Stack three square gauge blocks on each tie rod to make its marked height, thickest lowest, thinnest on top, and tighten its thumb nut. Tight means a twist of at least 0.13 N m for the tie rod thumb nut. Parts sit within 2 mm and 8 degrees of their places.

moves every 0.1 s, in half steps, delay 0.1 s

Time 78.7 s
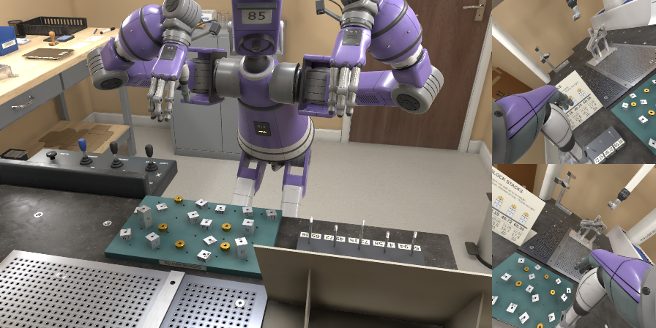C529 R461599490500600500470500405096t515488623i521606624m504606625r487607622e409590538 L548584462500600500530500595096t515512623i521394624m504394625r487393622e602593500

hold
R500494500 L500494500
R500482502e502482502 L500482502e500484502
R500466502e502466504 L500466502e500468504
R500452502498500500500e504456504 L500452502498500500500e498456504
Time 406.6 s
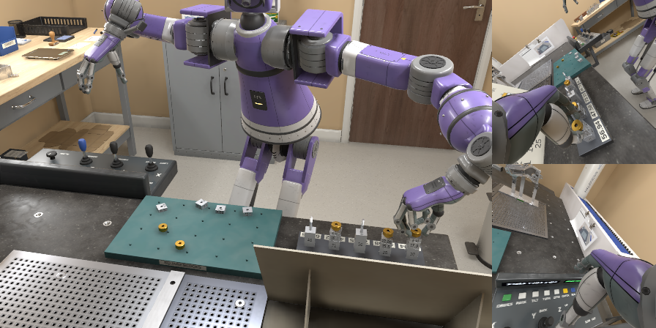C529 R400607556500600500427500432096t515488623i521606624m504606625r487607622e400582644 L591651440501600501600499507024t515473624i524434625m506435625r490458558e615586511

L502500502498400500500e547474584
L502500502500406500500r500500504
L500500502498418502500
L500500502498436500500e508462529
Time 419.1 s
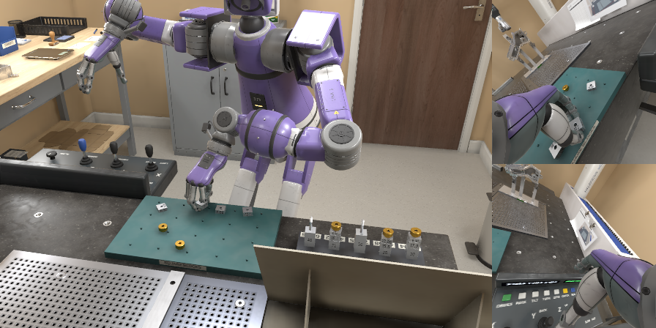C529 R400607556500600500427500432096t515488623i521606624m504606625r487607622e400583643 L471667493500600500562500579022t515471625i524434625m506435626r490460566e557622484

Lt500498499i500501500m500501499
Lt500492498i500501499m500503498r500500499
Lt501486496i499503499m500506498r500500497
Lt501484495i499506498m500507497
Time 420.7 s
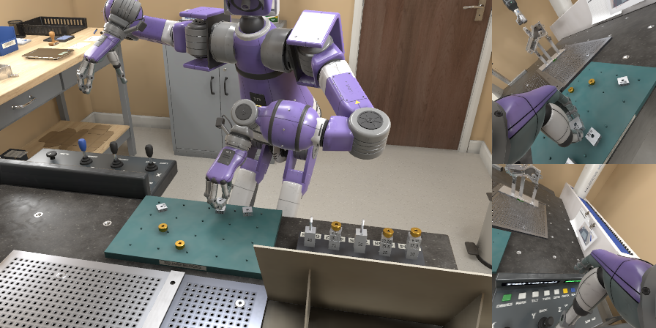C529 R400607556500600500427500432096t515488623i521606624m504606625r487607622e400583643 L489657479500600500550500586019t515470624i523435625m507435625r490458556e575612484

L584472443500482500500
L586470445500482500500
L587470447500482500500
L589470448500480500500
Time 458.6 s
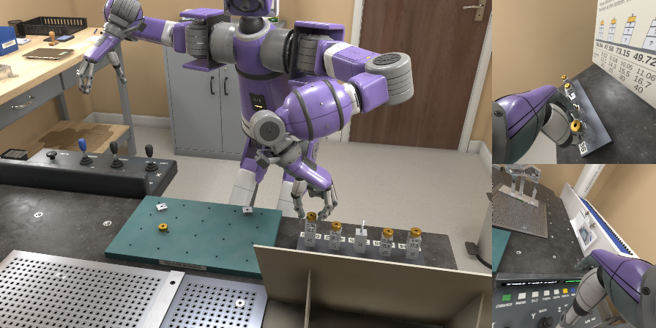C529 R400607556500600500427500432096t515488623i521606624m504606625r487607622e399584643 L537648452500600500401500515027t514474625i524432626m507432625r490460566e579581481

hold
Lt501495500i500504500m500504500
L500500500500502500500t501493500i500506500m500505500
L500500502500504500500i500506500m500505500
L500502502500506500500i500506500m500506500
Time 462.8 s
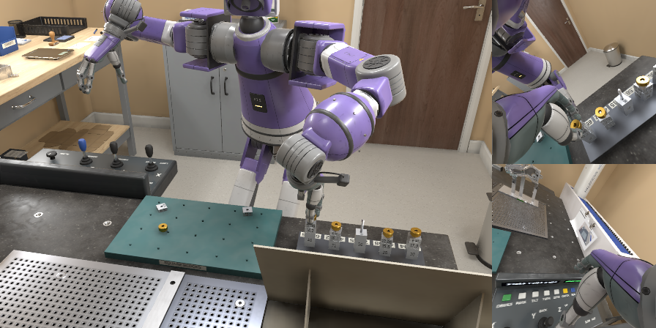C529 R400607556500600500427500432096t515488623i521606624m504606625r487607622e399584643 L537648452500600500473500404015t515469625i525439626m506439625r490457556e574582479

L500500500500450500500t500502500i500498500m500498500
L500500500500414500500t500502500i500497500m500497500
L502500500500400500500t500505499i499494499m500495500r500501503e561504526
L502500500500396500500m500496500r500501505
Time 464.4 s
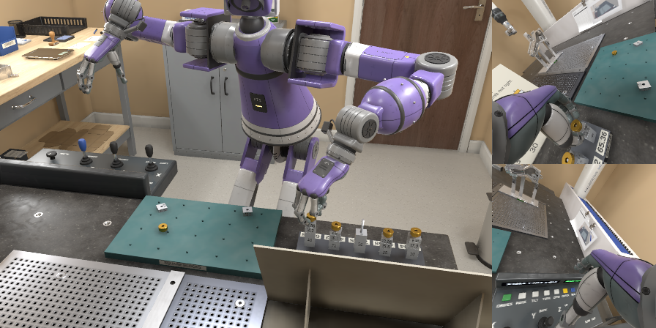C529 R400607556500600500427500432096t515488623i521606624m504606625r487607622e399584643 L537648452500600501569499572027t515474624i524432625m507432625r490460566e615589510

L500500498498412500500
L500500498498406500500e462482449
L498498498500400500500
L500498498500396498500e428466421
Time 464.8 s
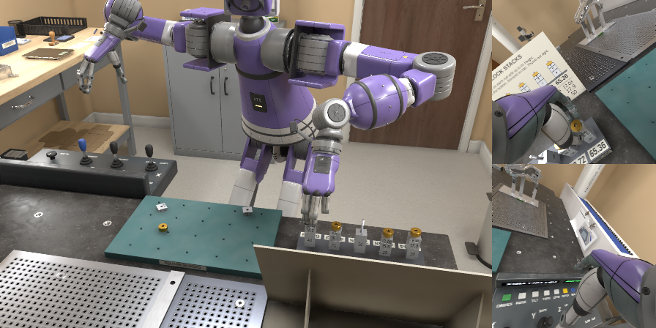C529 R400607556500600500427499432096t515488623i521606624m504606625r487607622e400583643 L537648452499600500508500600027t515474624i524432625m507432625r490460566e608586501

L500502500502392498500
L502498500502392498500
L500500500502394498500e409480440
L500500500501394496500
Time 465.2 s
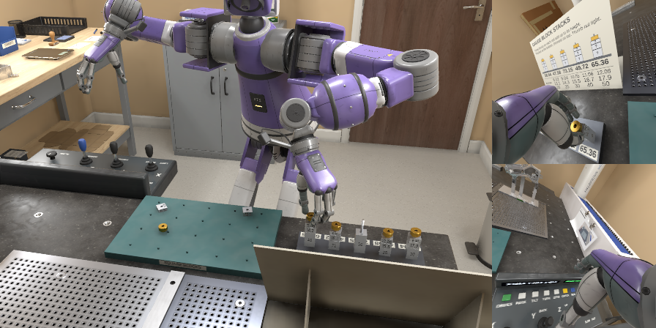C529 R400607556500600500427500432096t515488623i521606624m504606625r487607622e399584643 L537648452498600500433499575027t515474624i524432625m507432625r490460566e589581487

L500498500501394496500
L498500502502414498500
L498500502502456500500e471498488
L500500502502488500500
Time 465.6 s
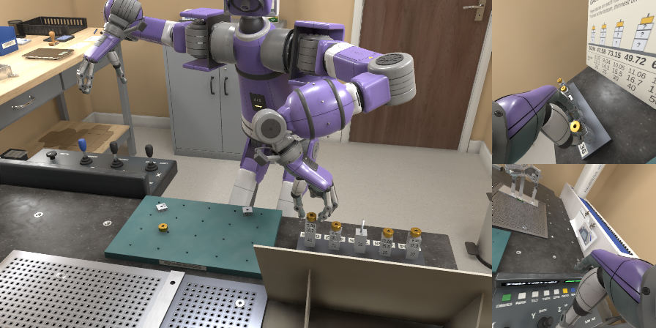C529 R400607556500600500427500432096t515488623i521606624m504606625r487607622e399584643 L537648452500600499401500517027t515474624i524432625m507432625r490460566e578581481

hold
hold
Lt500495500i500505500m500504500
L500502500500502500500
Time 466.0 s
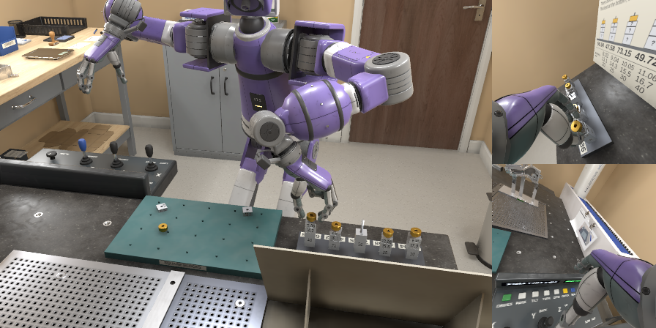C529 R400607556500600500427500432096t515488623i521606624m504606625r487607622e399584643 L537648452500600500401500515026t515473624i524433626m507433625r490460566e578580481

L500502502500504500500t500495500i500506500m500504500
L502502502500506500500t500496500i500506500m500505500
L502502500500506500500t500501500i500506500
L500502500500514500500i500504500m500505500
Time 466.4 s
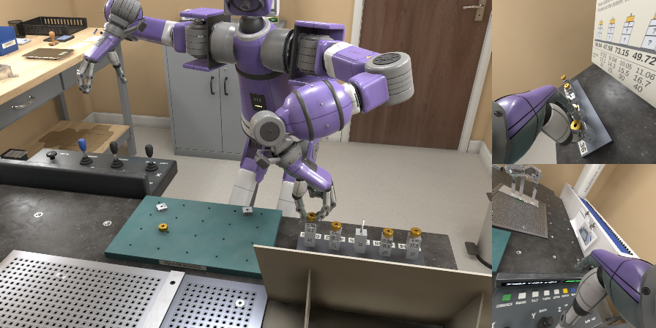C529 R400607556500600500427500432096t515488623i521606624m504606625r487607622e399584643 L537648452500600499402500519016t515470625i524440626m507438625r490460566e579581481

L500502500500550500500t500496499i500502499m500501500
L500502500500586500500t500489497i499504498m499502499r500500499
L500500502500600500500t501483496i499506498m499504498r500500497e565498535
L500500500500604500500t500483495i498508497m500505497
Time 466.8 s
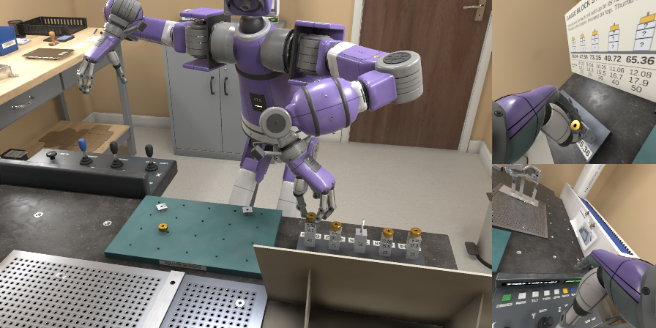C529 R400607556500600500427500432096t515488623i521606624m504606625r487607622e399584643 L537649452500600500426500567015t516469624i524440626m506439625r490460565e589580486

L500500500500604500500r500500497
L502500500500606502500i498509497m500506498r500500497
L502500500500608502500t501486496
L502500500500602502500r500500497
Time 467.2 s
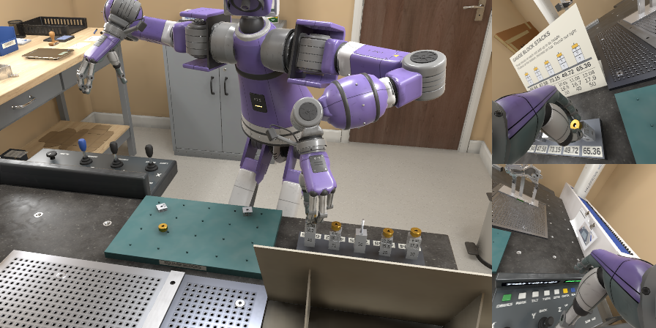C529 R400607556500600500427500432096t515488623i521606624m504606625r487607622e400584643 L537649452500600501498499600014t515468624i524440626m506439625r490460561e607585500

L502500500500596502500
L502502500500590502500m500506497r500499497
L502502500500584502500
L502500500500580502500
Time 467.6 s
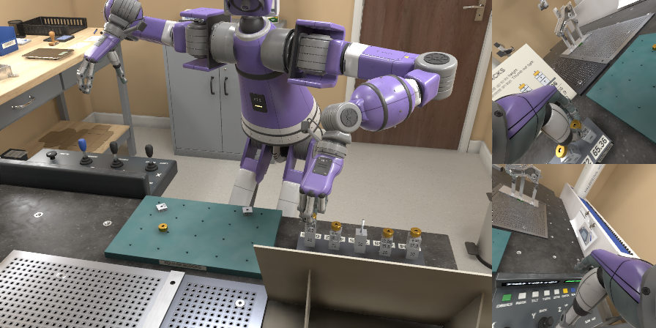C529 R400607556500600500427500432096t515488623i521606624m504606625r487607622e399584643 L537649452501600501562499578014t515468624i524440626m506439625r490459558e615589510

L502502500500580502500r500499498
L502502500500580502500
L502500498502582502500
L502500498502584500500
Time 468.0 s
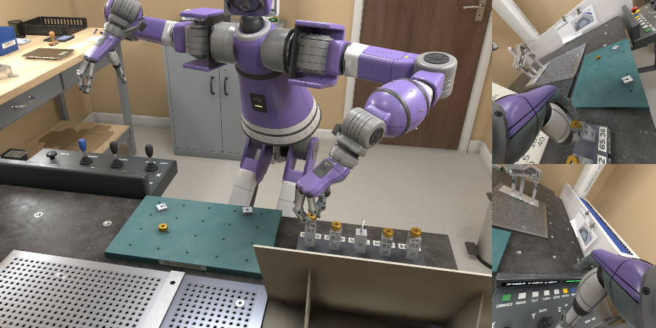C529 R400607556500600500427500432096t515488623i521606624m504606625r487607622e399584643 L537649452501600500596499528014t515468624i524440626m506439625r490458556e613588507

L502500498502596500500e455480442
L500500498502604502500
L500500498502604502500
L500500498502606500500
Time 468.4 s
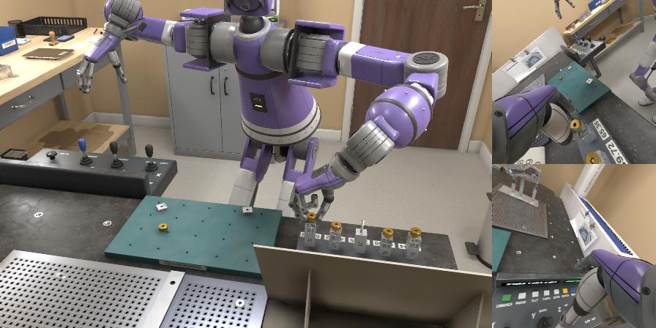C529 R400607556500600500427500432096t515488623i521606624m504606625r487607622e399584643 L537649452500600500589500455014t515468624i524440626m506439625r490458556e601585494

L500500498502606500500e416488440
L500500498502604500500
L500500500500604498500
L498500500500606498500e423488463
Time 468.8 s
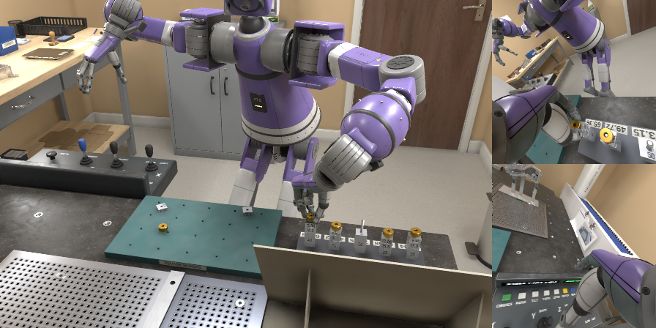C529 R400607556500600500427500432096t515488623i521606624m504606625r487607622e399584643 L537649452499600499530500405014t515468624i524440626m506439625r490458556e583584483

L498500500502606498500
L500500498502584498500
L500500500500542498500e478492492
hold
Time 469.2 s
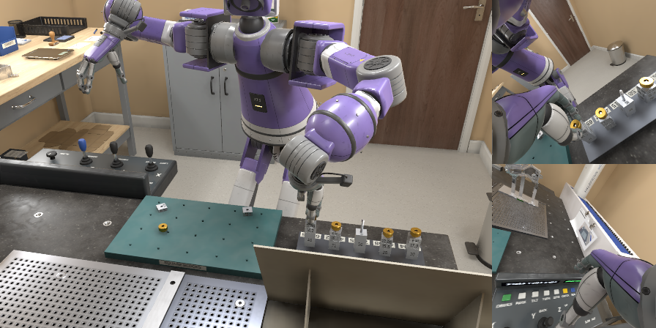C529 R400607556500600500427500432096t515488623i521606624m504606625r487607622e399584643 L537649452500600500472500404014t515468624i524440626m506439625r490458556e574581479

hold
hold
Lt500492498i499505499m500503499
L500500500500498500500t500499500i500501500m500501500
L500500500500494500500t500501500i500499500m500499500
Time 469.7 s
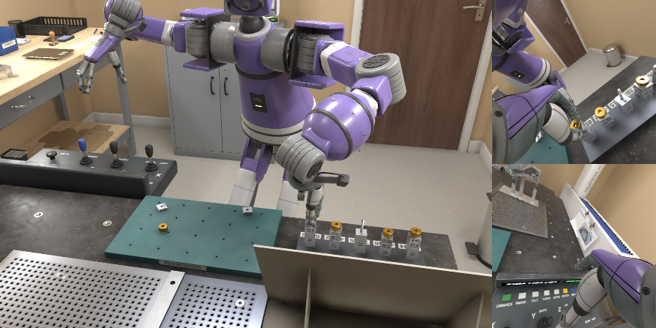C529 R400607556500600500427500432096t515488623i521606624m504606625r487607622e399584643 L537649452500600500472500404015t515469625i524440626m506438625r490458556e573581479

L500500500500486500500t500501500i500498500m500498500
L500500500500452500500t500502500i500498500m500498500
L500500500500414500500t500502500i500497500m500497500
L502500500500398500500t500505500i500493499m500496500r500501503e561504526
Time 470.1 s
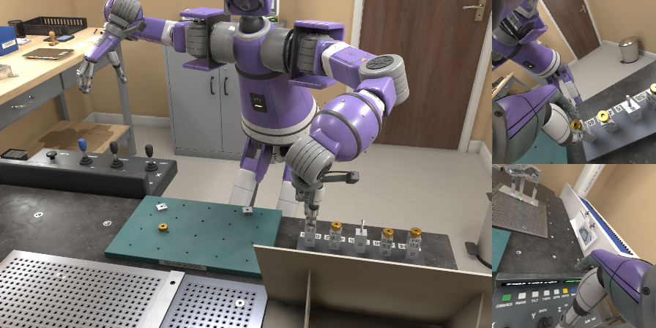C529 R400607556500600500427500432096t515488623i521606624m504606625r487607622e399584643 L537649452501600500508499400020t515471625i524437626m506436625r490458556e578583481

L502500500500394502500t500503500i500494499r500501505
L500498500500392502500i500496499r500501505
L500498500500394500500i500499500m500499500r500501506e583504552
L500498500500396500500r500501505
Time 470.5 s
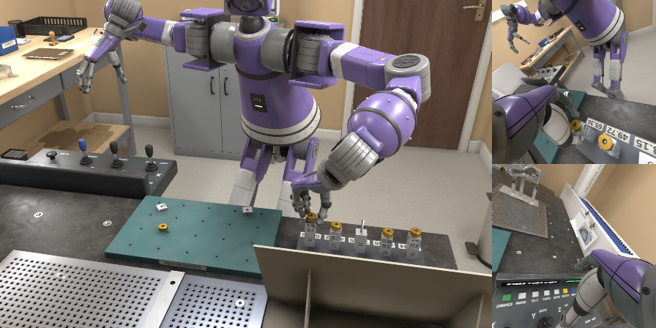C529 R400607556500600500427500432096t515488623i521606624m504606625r487607622e399584643 L537649452502600500577499436027t515474625i524432625m506433625r490459562e595583490

L500500502498394502500r500501504
L500500502498396502500i500501500r500500502
L500498500498400502500r500500501
L500498500498408500500
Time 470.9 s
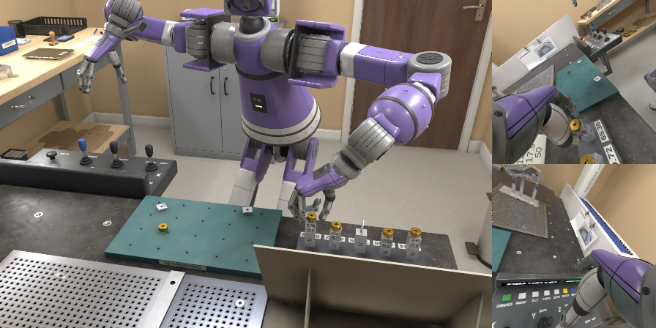C529 R400607556500600500427500432096t515488623i521606624m504606625r487607622e399584643 L537649452501600501600499510027t515474625i524432625m506432625r490460566e610587504

L498498500498414500500
L498498502498418500500
L498500502498422502500
L498500500500422502500
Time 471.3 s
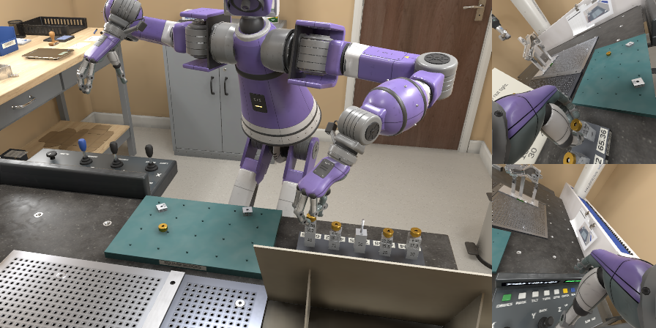C529 R400607556500600500427500432096t515488623i521606624m504606625r487607622e399584643 L537649452500600501575499566027t515474625i524432625m506432625r490460566e615589511

L500500500500418500500
L500498498498414500500
L498498498498406500500e467482452
L498500498500400500500
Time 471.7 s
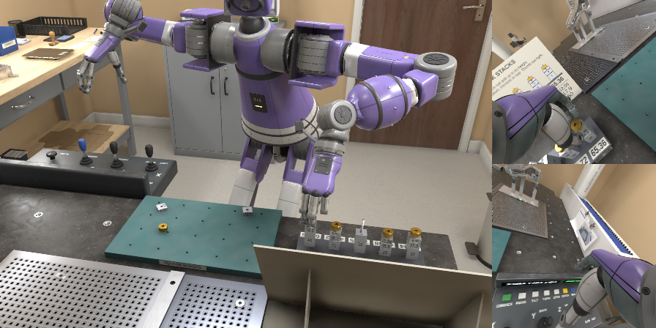C529 R400607556500600500427500432096t515488623i521606624m504606625r487607622e399584643 L537649452499600501519500598027t515474625i524432625m506432625r490460566e611587505

L500500498500394498500e427468419
L500502500502392498500
L502496498500394498500e407472428
L500500502502394498500
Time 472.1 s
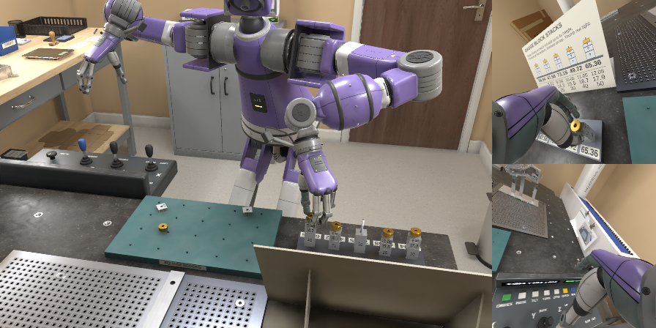C529 R400607556500600500427500432096t515488623i521606624m504606625r487607622e399584643 L537649452498600500444499583027t515474625i524432625m506432625r490460566e595582490

L500500500502392498500
L500500502503392497500e422496460
L498500502503410497500
L498500502502452498500
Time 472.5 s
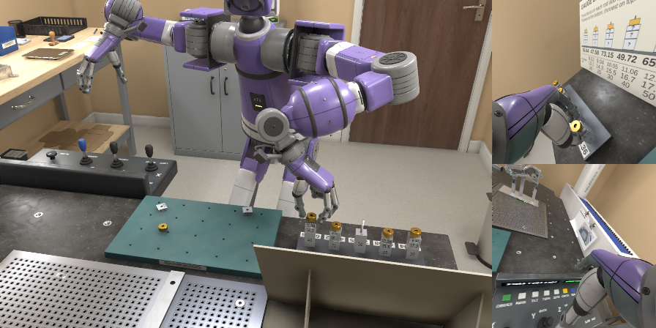C529 R400607556500600500427500432096t515488623i521606624m504606625r487607622e399584643 L537648452499600499402499521027t515474625i524432625m506432625r490460566e580581482

L500500502
hold
hold
Lt500494499i500504500m500504500
L500500498500502500500
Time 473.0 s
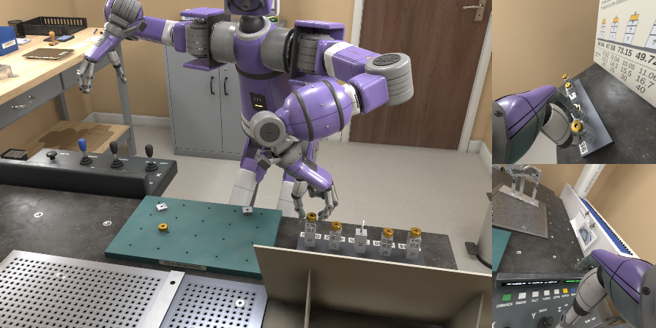C529 R400607556500600500427500432096t515488623i521606624m504606625r487607622e400584643 L537648452500600499401500515027t515474625i524433625m506433625r490460566e578581481

L500500498500504500500t500494500i500504500m500505500
L500500500500506500500t500501500i500505500m500505500
L500500500500506500500t501501500m500505500
L500502500500514500500i500505500m500502500
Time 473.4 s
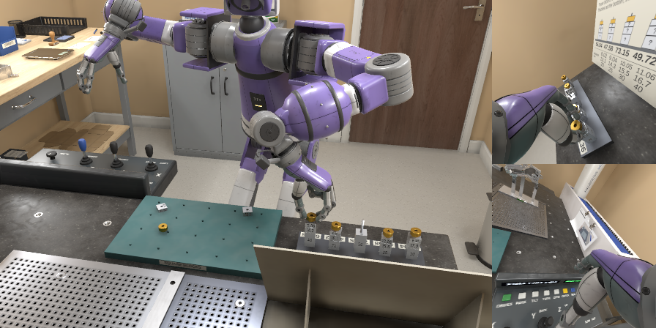C529 R400607556500600500427500432096t515488623i521606624m504606625r487607622e400584643 L537648452500600499402500518018t514471625i524438625m506438625r490460566e579581481

L500502500500548500500t501498500i499500500
L500500500500584500500t501492499i499502499m500503499r500500499
L500500500500602500500t501487497i499504498m500505498r500500497e569496536
L500500500500606500500t501485496i499507498m500506497
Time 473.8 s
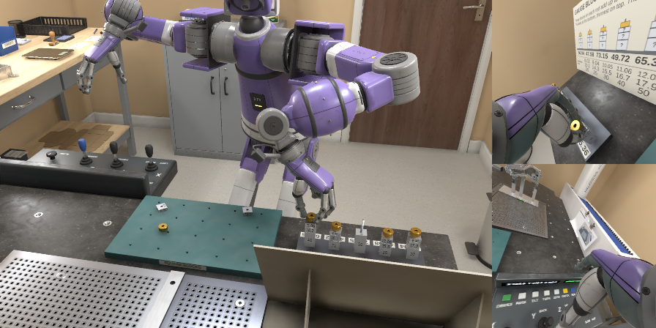C529 R400607556500600500427500432096t515488623i521606624m504606625r487607622e400584643 L537649452500600500420500559015t516470625i524439625m506439625r490460565e589581486

L500500500500604502500t500486496i499506498r500500497
L500500500500604502500t500486496i499507498m500507497r500500497
L500500500500604500500
L500500500500604500500r500500497
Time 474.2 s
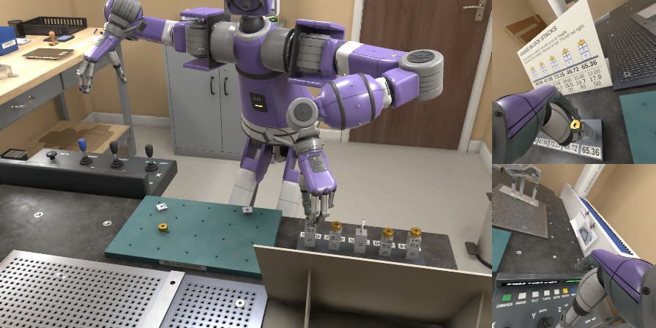C529 R400607556500600500427500432096t515488623i521606624m504606625r487607622e400584643 L537649452500600501486499599014t516468624i524440625m507440625r490460561e607585500

L500500500500598502500
L500500500501590504500r500499497
L500500500500588502500
L500500500500582502500
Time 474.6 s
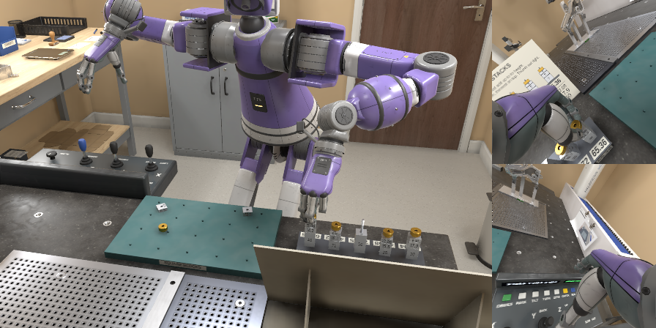C529 R400607556500600500427500432096t515488623i521606624m504606625r487607622e400584643 L537649452501600501556499583013t516468624i524440625m507440625r490459558e615589510

L500500498500580502500r500499499
L502500498500580500500
L500500500500578500500
L500500498500586500500m499507497r500499499
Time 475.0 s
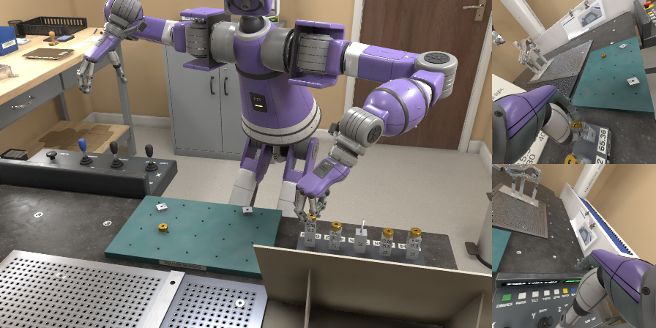C529 R400607556500600500427500432096t515488623i521606624m504606625r487607622e400584643 L537649452501600500593499536013t516469624i524440625m507440625r490458557e612588507

L500500498500598500500
L500498498500604500500e441482435
L500498498500606500500
L500498498500606500500
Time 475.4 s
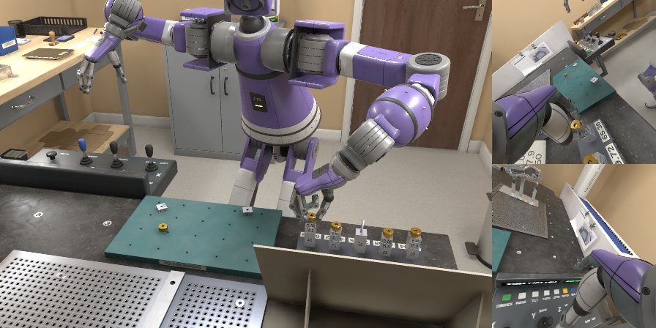C529 R400607556500600500427500432096t515488623i521606624m504606625r487607622e399584643 L537649452500600500593500464013t517468624i524440625m506440625r490457556e600585494

L500500500502606500500e416486440
L500500498502608498500t498487496
L500498498499608496500
L500498500500604498500e427490467
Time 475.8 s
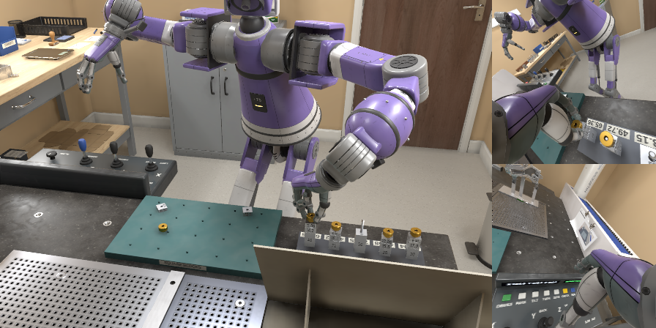C529 R400607556500600500427500432096t515488623i521606624m504606625r487607622e399584643 L537649452499600500539500408013t517468624i524439625m506440625r490457556e583584483

L500498500500604498500
L500498498499586496500e452484484
L500498498499546496500
hold
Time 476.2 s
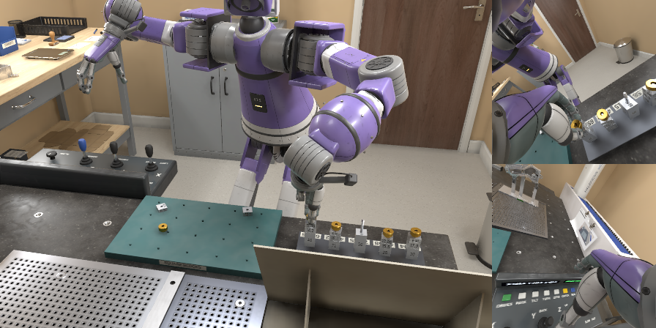C529 R400607556500600500427500432096t515488623i521606624m504606625r487607622e399584643 L537649452499600500474500403013t516468624i524439625m506440625r490457556e573581479

hold
hold
Lt499493498i499504499m500504499
L500498498500498498500t500499500i500501500m500501500
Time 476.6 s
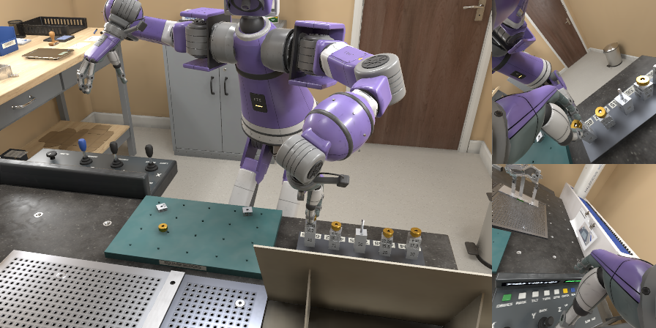C529 R400607556500600500427500432096t515488623i521606624m504606625r487607622e399584643 L537649452500600500472500404013t516468624i524440625m506440625r490457556e573581479

L500498498500494498500t500501500i500499500m500499500
L500498500498486500500t500502500i500499500m500499500
L500500500498452500500t500502499i500498499m500498499
L500500500500418500500t500503500i500498500
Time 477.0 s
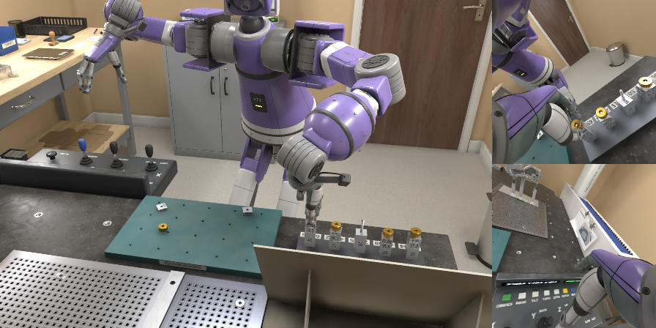C529 R400607556500600500427500432096t515488623i521606624m504606625r487607622e399584643 L536648452500600499481499402017t516470624i525437626m506438626r490457556e575582480

L502500500500400500500t500504500i499494499m500495499r500501503e558508522
L502500500500398500500t499504500i499495500r500502506
L502498502500398500500i499497500m500496500r500502508e576500541
L502500502500400502500
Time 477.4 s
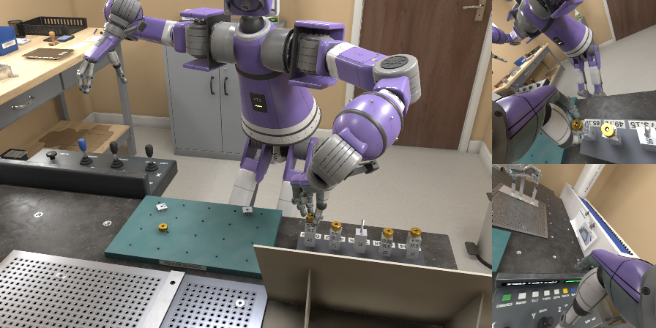C529 R400607556500600500427500432096t515488623i521606624m504606625r487607622e400584643 L537648452501600500554499416026t516474624i524432625m506433625r490459560e590583487

L500500502500400502500r500500504
L502500502500400500500r500500502
L502500500498398500500
L500500502498398502500r500500501
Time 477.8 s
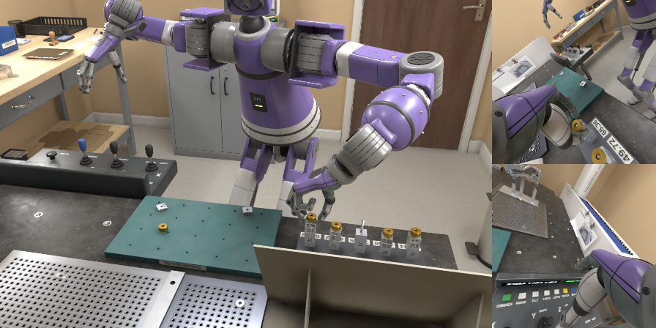C529 R400607556500600500427500432096t515488623i521606624m504606625r487607622e400584643 L537648452502600501597499477027t515474624i524432625m506432625r490460565e606585499

L498500502498406502500
L498498502498416500500
L500500502500420500500
L500500500500420500500
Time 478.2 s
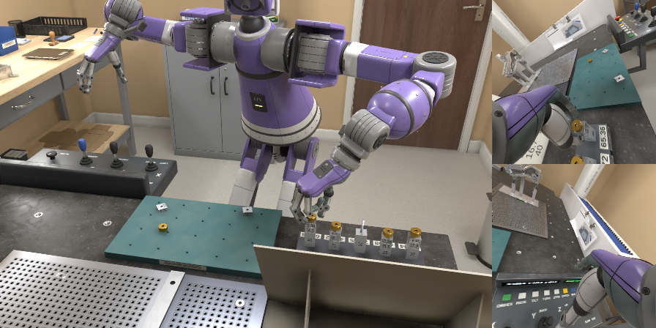C529 R400607556500600500427500432096t515488623i521606624m504606625r487607622e400584643 L537648452501600501590499544028t515474624i524432625m506432625r490459566e614588509

L498500500500420500500
L498500500498418500500
L500498500498416500500
L500498500498410500500
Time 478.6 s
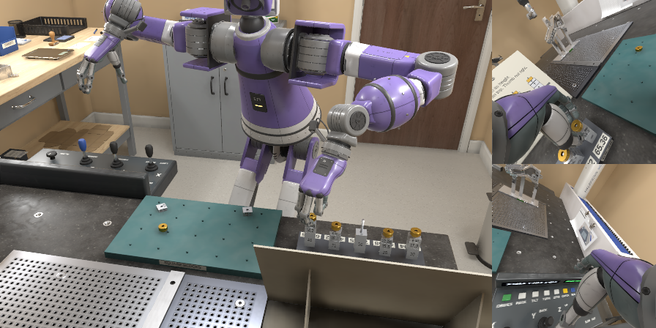C529 R400607556500600500427500432096t515488623i521606624m504606625r487607622e400584643 L537648452500600501548499588028t515474624i524432625m506432625r490459566e614588509

Re502500500 L500500498500402500500e452478441
L500502498500398500500
L500498498500396498500e420468421
L500502500502396498500
